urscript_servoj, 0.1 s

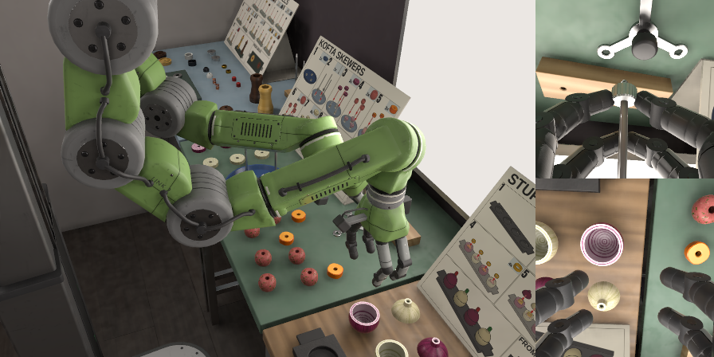R joints 14 -11 39 82 125 142 21, 447 -289 130, 0 0 -100, 0 100 0, 56, tips 18 -36 147, 18 36 147, -18 36 147, -18 -36 146. L joints -40 13 15 63 129 81 119, 576 -84 88, 58 7 -81, -12 99 -1, 14, tips 18 14 146, 18 -16 146, -18 -5 143, -18 6 143. Torso joints 844. Base. Camera 11 -794 795, 33 73 -59, 91 -42 -1
servoj([0.2442, -0.1979, 0.6844, 1.4283, 2.1808, 2.4715, 0.3684]) # right
rq_move(142) # right
set_thumb([0.018, -0.036, 0.147]) # right
set_index([0.018, 0.036, 0.147]) # right
set_middle([-0.018, 0.036, 0.147]) # right
set_ring([-0.018, -0.036, 0.146]) # right
servoj([-0.7061, 0.2326, 0.2704, 1.1083, 2.2597, 1.4127, 2.0817]) # left
rq_move(227) # left
set_thumb([0.018, 0.014, 0.146]) # left
set_index([0.018, -0.016, 0.146]) # left
set_middle([-0.018, -0.005, 0.143]) # left
set_ring([-0.018, 0.006, 0.143]) # left
set_torso([0.844])
set_base([0.000, 0.000, 0.0000])

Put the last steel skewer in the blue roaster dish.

servoj([0.2439, -0.1959, 0.6825, 1.4273, 2.1818, 2.4693, 0.3703]) # right
set_middle([-0.018, 0.035, 0.147]) # right
set_ring([-0.018, -0.035, 0.147]) # right
servoj([-0.7450, 0.1298, 0.3106, 1.1908, 2.0478, 1.6763, 2.2894]) # left
rq_move(255) # left
set_thumb([0.018, 0.001, 0.141]) # left
set_index([0.018, 0.003, 0.138]) # left
set_middle([-0.018, 0.006, 0.138]) # left
set_ring([-0.018, -0.006, 0.138]) # left
set_base([0.000, 0.000, -0.0001])
